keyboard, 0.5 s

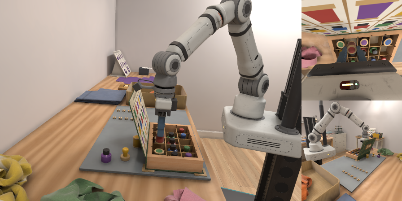R 52 295 643, 0 100 0, 3 0 100, 30. Camera 402, 2 29 96, 100 -7 0

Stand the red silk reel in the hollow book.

> d1 f21 w1 x30
